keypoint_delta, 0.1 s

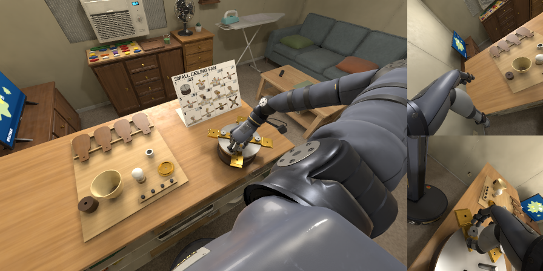R 158 575 397, 0 100 1, -87 0 -49, 36, tips 15 21 124, 24 72 125, 6 72 125, -10 40 66, -21 39 60. L -466 283 -36, 0 100 0, 64 0 -77, 96, tips 15 12 123, 21 -106 124, 4 -106 125, -13 -107 122, -28 -104 102. Base. Head -40 50. Camera 715, 0 77 64, 100 0 0

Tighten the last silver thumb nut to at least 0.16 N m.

R499500501486500522517500475t500500500m500500500r500500499l500500500 L500500500 B500500500 E500500
